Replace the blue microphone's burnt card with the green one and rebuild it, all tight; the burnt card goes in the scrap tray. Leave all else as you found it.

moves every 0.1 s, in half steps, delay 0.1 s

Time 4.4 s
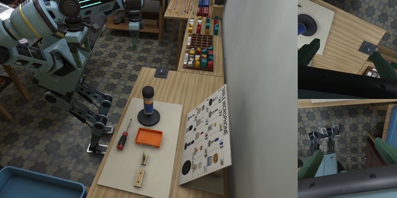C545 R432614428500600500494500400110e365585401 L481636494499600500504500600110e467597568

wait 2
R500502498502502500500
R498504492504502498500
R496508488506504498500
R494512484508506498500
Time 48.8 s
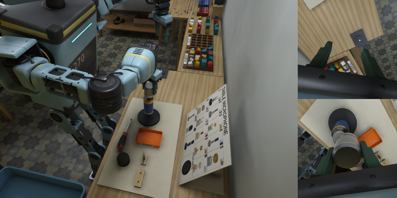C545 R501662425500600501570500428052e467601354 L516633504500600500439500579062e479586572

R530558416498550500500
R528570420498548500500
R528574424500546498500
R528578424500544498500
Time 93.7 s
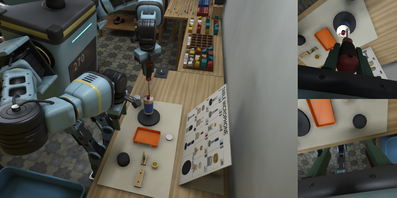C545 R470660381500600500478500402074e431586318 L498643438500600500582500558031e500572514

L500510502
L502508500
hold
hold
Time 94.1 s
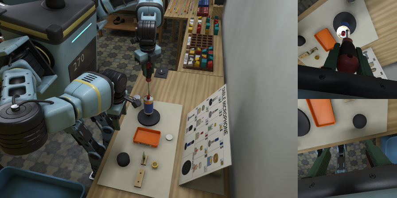C545 R470660381500600500478500402074e431586318 L498644438500600500582500557031e500573514

L500510500500454500500e496488496
L498510500500408500500e492478494
L496510500498392500500e492478494
L496510500498390500500e492480494
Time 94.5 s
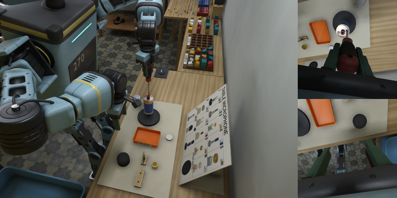C545 R470660381500600500478500402074e431586318 L498644438500600500549500587031e499570513

L498510498498390502500e492480492
L498508498500390502500e490478488
L498508498500390502500e490480486
L496508498498388502500e488476490
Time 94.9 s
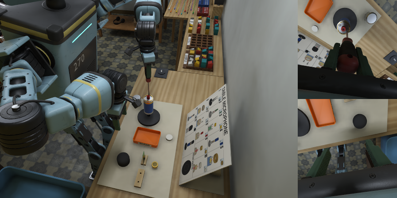C545 R470660381500600500478500402074e431586318 L498644438500600501459500591031e496563510

L496508498498388502500e486474488
L498508498498390502500e486476486
L498508498498390502500e484474486
L498510498498390502500e482474480
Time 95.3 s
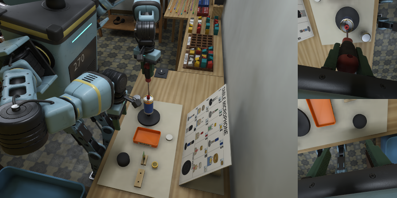C545 R470660381500600500478500402074e431586318 L498644437501600500409501540031e493558508

L498510498498390502500e480472480
L498510498498390502500e480474480
L498510498498390502500e480476478
L498510498498390502500e476472478
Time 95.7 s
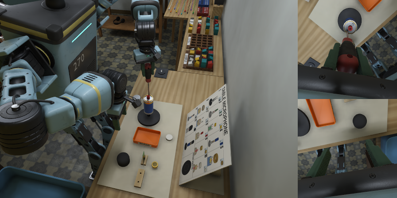C545 R470660381500600500478500402074e431586318 L498644437501600501409501459031e488552504

L498510498498390504500e476474474
L498510500498390504500e472474470
L496512500498390502500
L496512500498390502500
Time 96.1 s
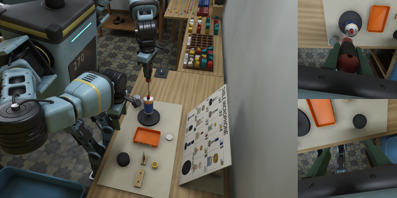C545 R470659381500600500478500402074e430586318 L499644437501600501469501405032e482545498

L496512500498390504500
L496512500498390504500
L496512500500392504500
L494514502500398502500
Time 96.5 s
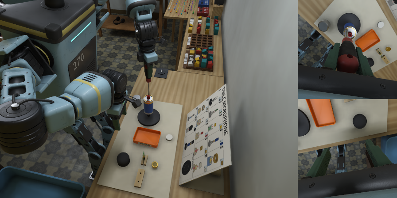C545 R470660381500600500478500402074e430586318 L499644437501600500549499413032e474539491

L494514502500434502500
hold
L496514502500496504500
hold
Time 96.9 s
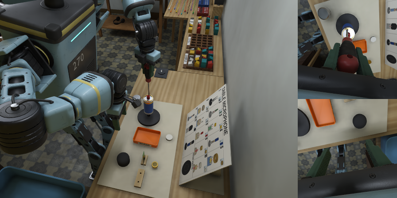C545 R470660381500600500478500402074e430586318 L499644437502600500579498438032e469537486

L496512502
L496502502e510506508
L496492502500506504500e514504520
L496488500502542504500e546520550
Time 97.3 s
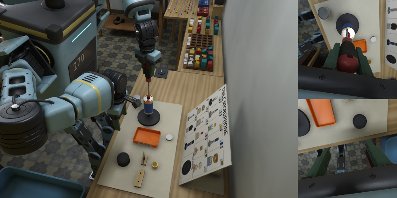C545 R470660381500600500478500402074e431586318 L499644437501600500579499438032e469537487

L496490500502584502500e580546576
L502500500498604500500e580558570
L504500498498608498500
L502498498500608498500
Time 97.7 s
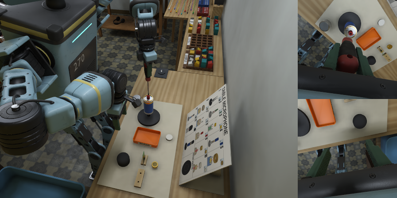C545 R471659381500600500478500402074e430586318 L499642437500600500527500404032e482545500

L498500498500608500500
L498500498500608500500
L500502500500608500500
L500502500500608500500
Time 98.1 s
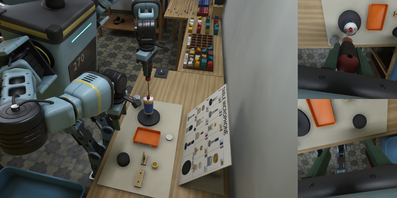C545 R470659381500600500478500402074e430586318 L498642437500600500438500421032e491555507

L498500500500608500500
L498500500500608498500e516526512
L498500500500610498500
L498500502502610500500
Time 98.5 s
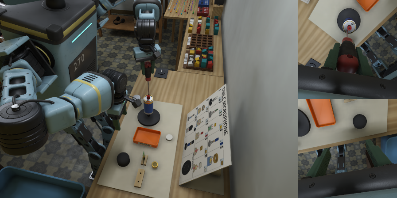C545 R470660381500600500478500402074e431586318 L498642437500600500400500493032e495561510

L500500502502608500500e512524508
L502502502500608500500
L500500502500608500500
L500500502500610500500
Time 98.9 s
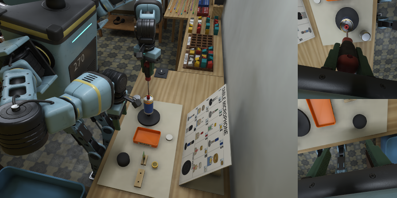C545 R470659381500600500478500402074e431586318 L498642437500600500427500569032e498567513

L500500502500610498500e508520506
L502500502502608498500
L502500502502608498500
L502502500502610500500e508522504
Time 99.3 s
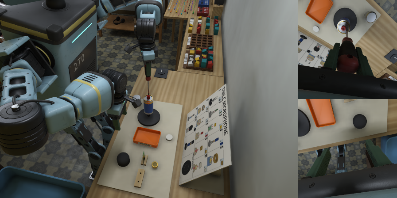C545 R470660381500600500478500402074e431586318 L498642438500600500502500600032e500572514

L502502502502610500500
L502506500500610500500
L502514500500604500500e506522502
L500512500502566498500
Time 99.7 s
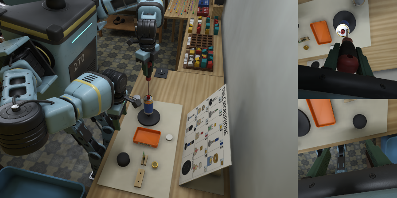C545 R470659381500600500478500402074e431586318 L498643438500600500568501573032e501576515

L500504500502524498500
hold
hold
L500502500500454502500
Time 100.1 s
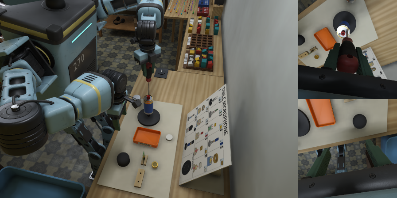C545 R470660381500600500478500402074e431586318 L498644438500600500581500558032e501577515

L500502498500408502500
L498502498500392502500e494480494
L498500498500392500500
L496500498498390500500
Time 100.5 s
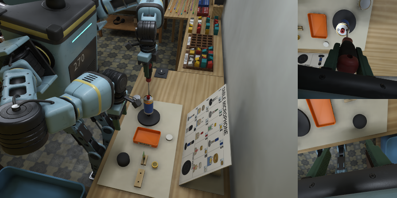C545 R470659381500600500478500402074e431586318 L498644438500600500529500596031e501575514

L498500498498390502500e494480496
L498500496496392502500
L498500496496392502500
L498500496496392502500e490478494
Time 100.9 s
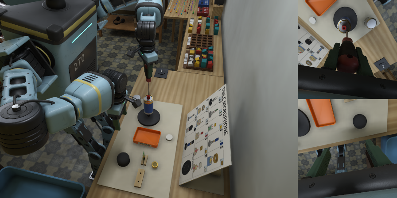C545 R470660381500600500478500402074e431587318 L498644438500600501449499586032e499571512

L498500494496390502500
L498500494496390500500
L500500494496390500500e490476492
L500502496496392502500
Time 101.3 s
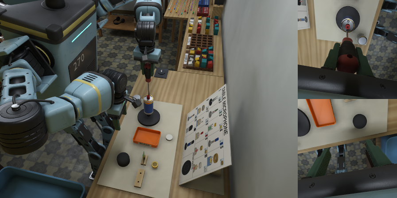C545 R470660381500600500478500402074e431586318 L498644437500600501400500509032e496564510

L500502496496392500500
L500502496496392500500e484472490
L500502496496390500500
L500502496496390500500
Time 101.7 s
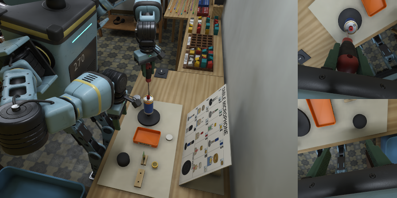C545 R470659381500600500478500402074e431586318 L498644437500600501426501432031e493558507

L500502496496392500500e480470486
L500502498496392500500
L500502498496390500500
L500502498496390500500e474468482
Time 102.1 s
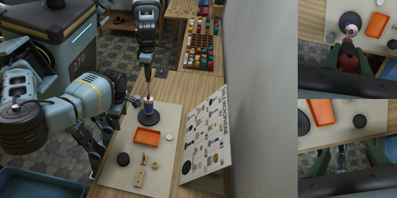C545 R470660381500600500478500402074e431586318 L499644437500600501501501400031e488551503

L500502498498392502500
L498496498498392502500
L498490500498406500500
L498488498498484500500e504502510
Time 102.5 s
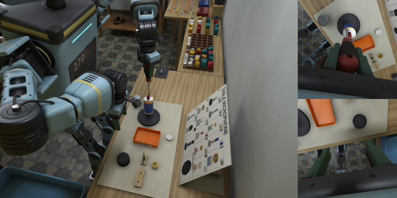C545 R470660381500600500478500402074e431587318 L499643437500600501566500425032e483546500

L500492500500566500500
L502498500500602500500
L502500498500608500500
L500500498500608500500
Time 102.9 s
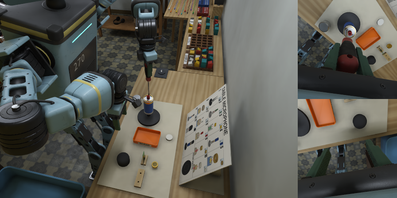C545 R470660381500600500478500402074e431586318 L499642437500600500515500401032e488551505

L498500500500608498500
L498500500500608498500
L500500500500610500500
L500500500500610500500e516526512
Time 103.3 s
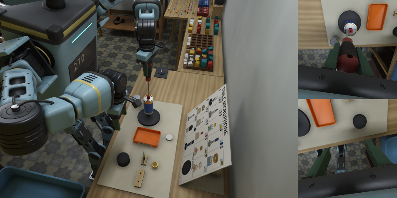C545 R470659381500600500478500402074e431586318 L498642437500600500437500423032e494559509

L498500500500608498500
L498498500500608498500
L500498502502610500500
L500500502502610500500e512526508
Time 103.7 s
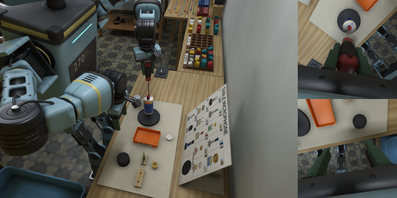C545 R470659381500600500478500402074e431587318 L498642437500600500400500495032e497565511

L500502502500608500500
L498500502500608500500
L500500502500610498500e508522506
L502500500500610498500
